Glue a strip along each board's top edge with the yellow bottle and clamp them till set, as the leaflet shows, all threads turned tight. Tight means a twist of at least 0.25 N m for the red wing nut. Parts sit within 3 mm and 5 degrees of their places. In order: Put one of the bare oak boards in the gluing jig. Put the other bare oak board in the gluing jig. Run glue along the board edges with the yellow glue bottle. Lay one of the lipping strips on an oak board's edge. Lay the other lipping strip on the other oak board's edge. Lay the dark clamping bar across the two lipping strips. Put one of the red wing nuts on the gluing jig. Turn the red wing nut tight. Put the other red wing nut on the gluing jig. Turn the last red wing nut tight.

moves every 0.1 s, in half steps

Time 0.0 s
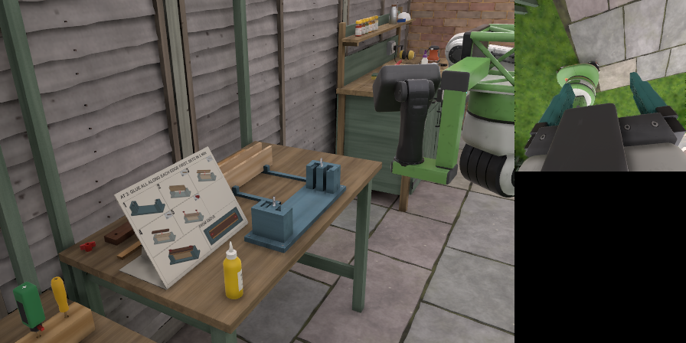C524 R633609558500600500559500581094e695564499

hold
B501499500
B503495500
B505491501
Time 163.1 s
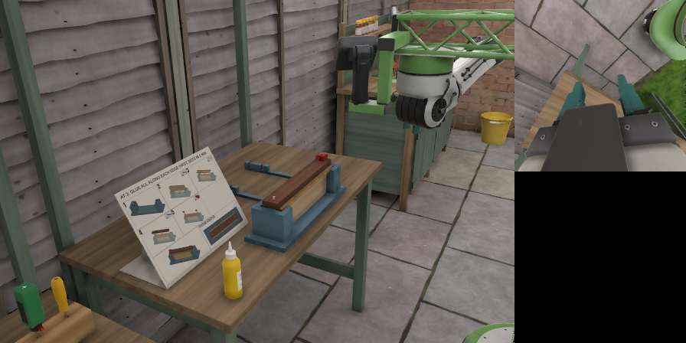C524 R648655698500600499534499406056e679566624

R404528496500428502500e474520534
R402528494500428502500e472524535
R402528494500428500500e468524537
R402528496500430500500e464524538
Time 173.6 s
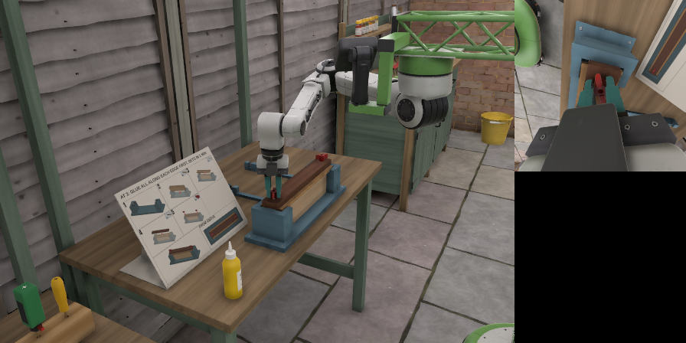C524 R507663575500600500402500520021e560582640

R502500500500604500500e502506502
R502500500500604500500
R502500500500604500500
R502500500500604500500e500508500
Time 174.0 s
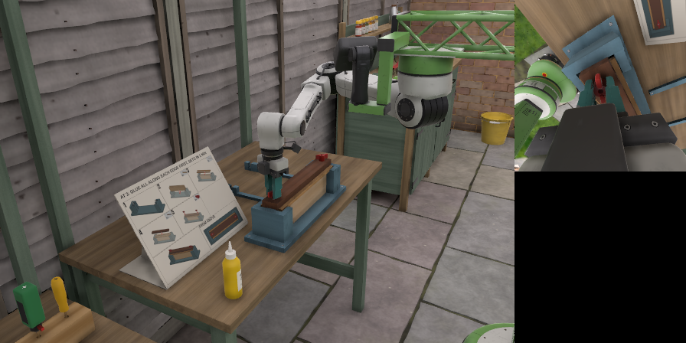C524 R507663575500600500443500582021e560584640

R502500500500602500500
R502500498500602500500e500506500
R502500498500596500500
R502500498500562500500
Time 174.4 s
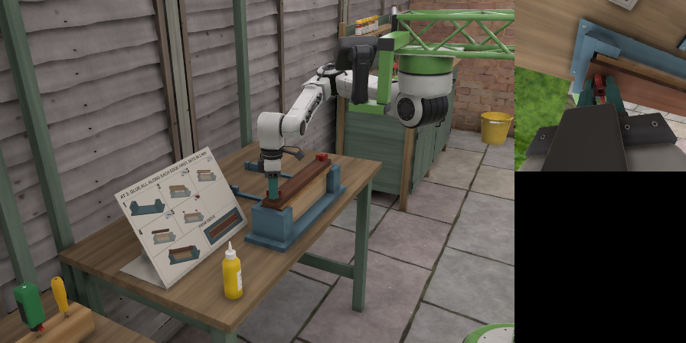C524 R507663576500600500509500600021e561586641

R502500498500524500500
hold
hold
R502500498500498500529
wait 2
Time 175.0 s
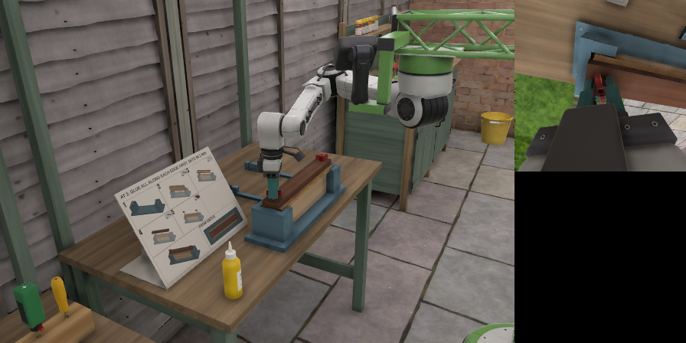C524 R507663576500600500514500599021e561586641

hold
hold
R500500500
R500500500500500500500
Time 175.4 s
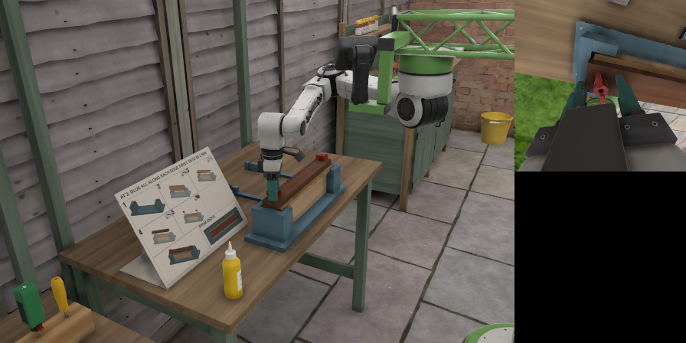C524 R507663575500600500513500599050e561586641

hold
R496500502500498500500
R477500512500488500500
R458500522500476500500e491492493
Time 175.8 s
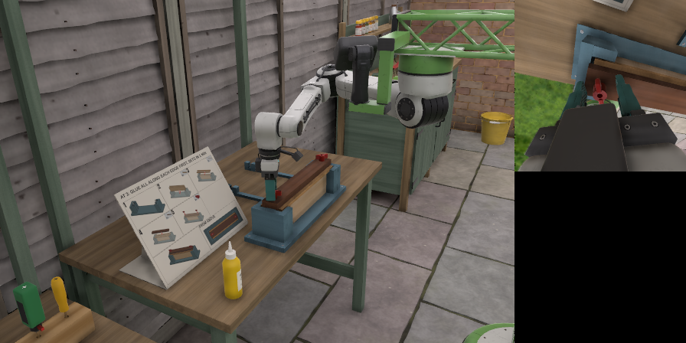C524 R504663577501600499508500600050e560587640

R455498529500470500500
R466498533500468500500
R484498535500468502500
R504500535500470500500
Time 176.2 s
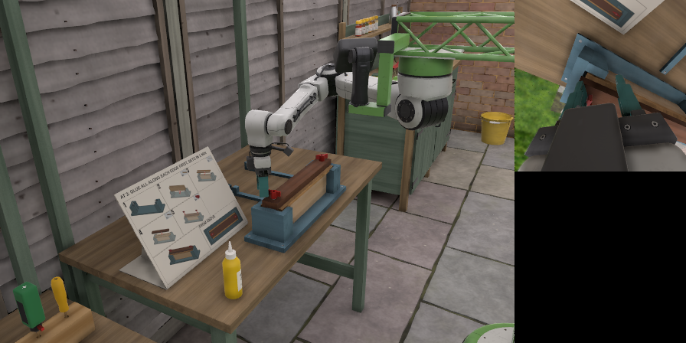C524 R498663584500600499484501599050e560586640

R523500535502470500500
R535500528502468500500
R545500517500468500500e534488520
R548500507500470500500
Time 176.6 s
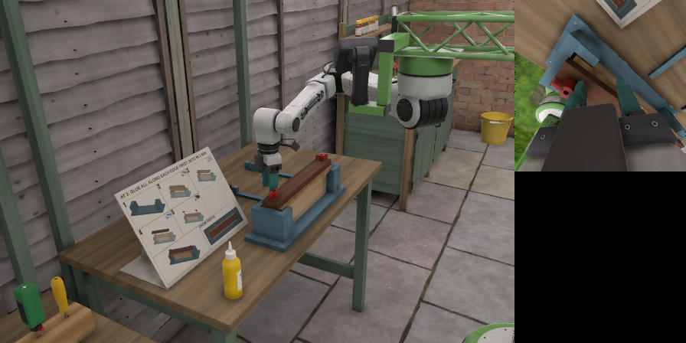C524 R504663588500600500465500594050e567585644

R541500492500470500500
R531500477500468500500
R514500465500468500500
R499500456500468498500
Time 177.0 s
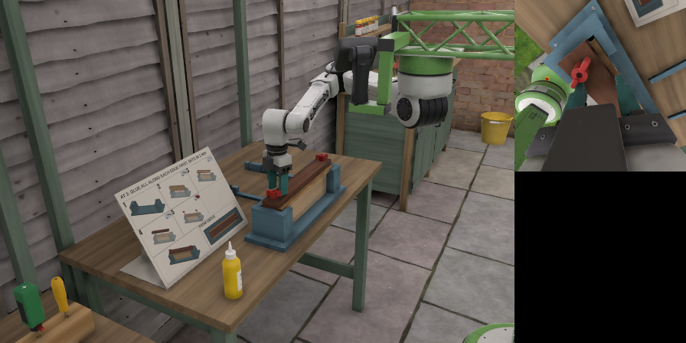C524 R510663584500600500442500582050e569584645

R481500450500470498500
R467498448500470500500e449500469
R454498455500470500500e449498467
R449500465500468500500e451500465
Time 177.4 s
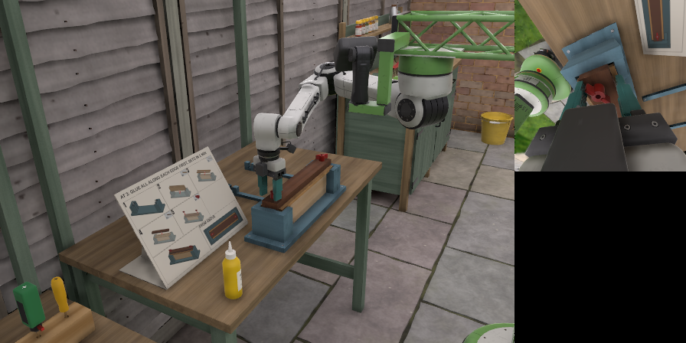C524 R503663574501600500425500567050e558584639

R452500479500468500500
R456498495500470500500
R464498514500470502500
R475500528500470502500
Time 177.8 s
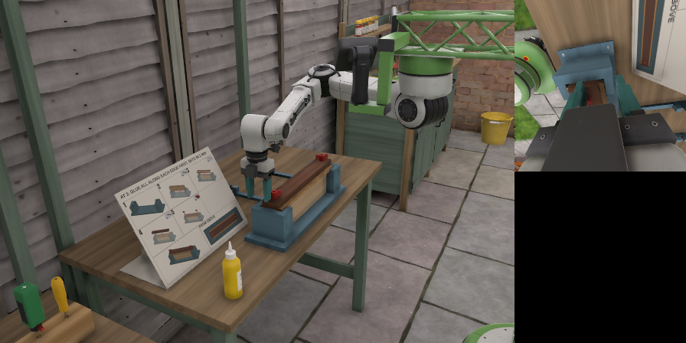C524 R495663574501600500412500548050e552585634

R492500541500470500500
R503500547500470500500
R518498544500468500500e534492526
R528500537500468500500e534488524
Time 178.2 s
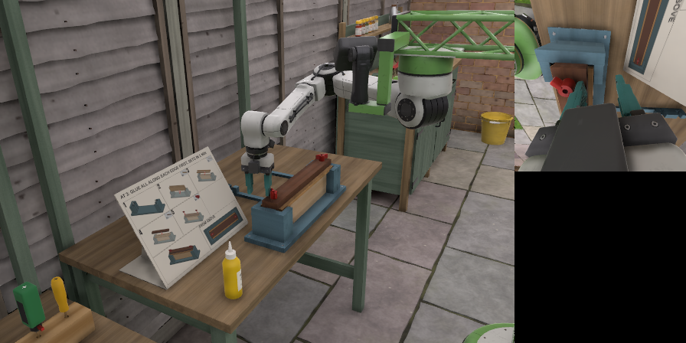C524 R495663582501600500405501530050e557585638

R534500522500470500500
R536500506500470500500
R536498486500468500500
R534500467500468500500
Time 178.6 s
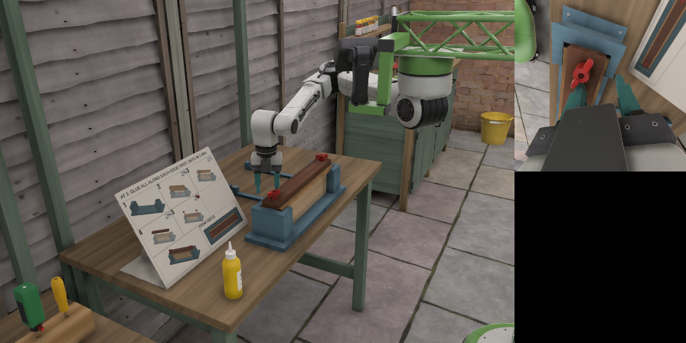C524 R503663583500600500400500504050e562584642

R525500450500470500500
R516500439500470500500e470494479
R505500434500468498500
R494498437500468498500
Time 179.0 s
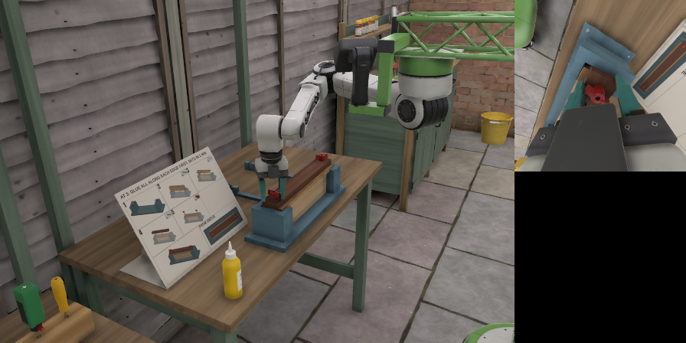C524 R506663570500600501402501481050e557583638

R483498450500470500500
R473500465498470500500
R467500485498470500500
R464500502500470500500
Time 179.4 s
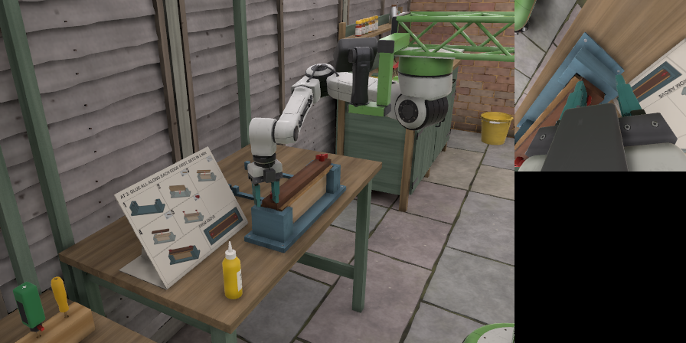C524 R500663565501600500408501460050e550584632

R464498520500470502500
R468498533500468502500e506492505
R478500542500468500500
R489500545500470500500
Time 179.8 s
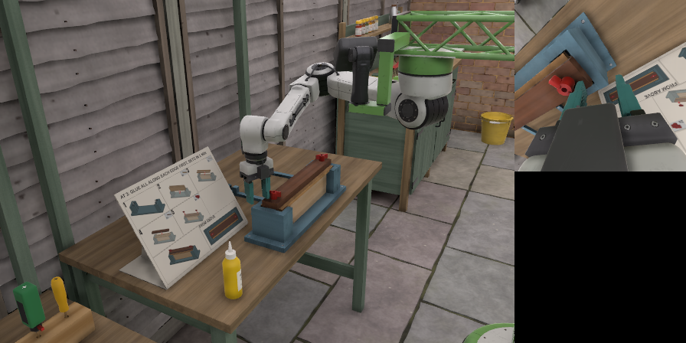C524 R494664571500600500420500440050e550583633

R508500539500470500500
R523498531500468500500
R537500516500468500500
R548500503502470500500
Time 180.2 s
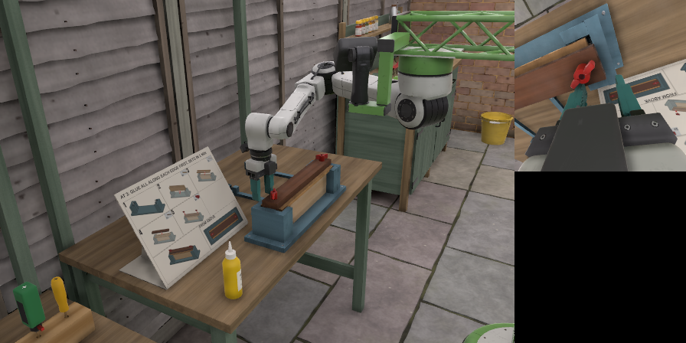C524 R500663577500600500436500424050e556583637

R556500486502470500500e517488512
R557500474500468500500e511488507
R552500463500468500500
R541500456500470500500
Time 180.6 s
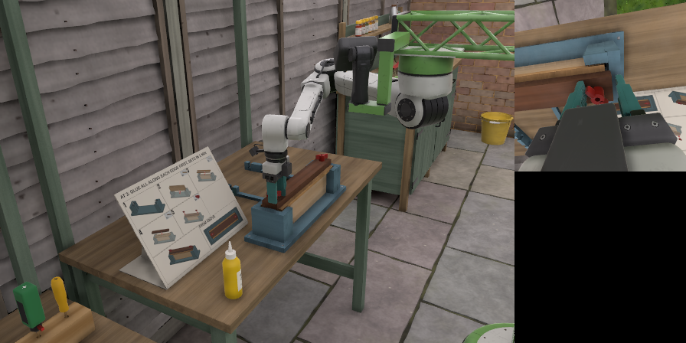C524 R510664572500600500452500412050e559582639

R523500454500470500500
R506500458500470498500
R487500467500470498500
R473498473498470500500
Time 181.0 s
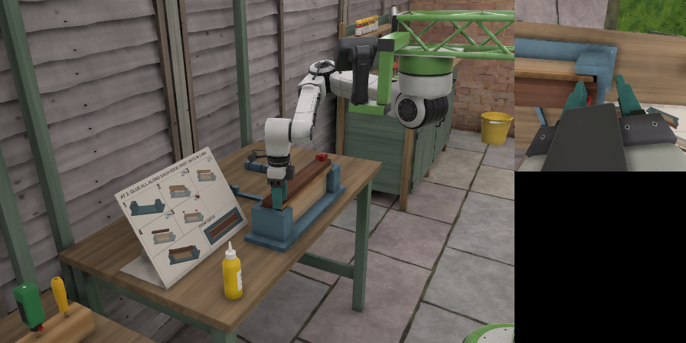C524 R511664563500600501475501403050e553582635

R459498486498468500500
R454500499500468500500e482496484
R455500511500468502500e487492487
R461498522500470502500e498498498
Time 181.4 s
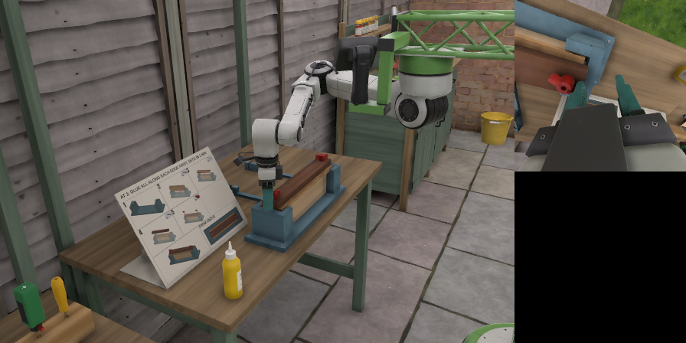C524 R503664563500600500496500400050e549582631

R477498530500470500500e509500509
R494500536500470500500e518496516
R516500538500470500500
R532500540500468500500
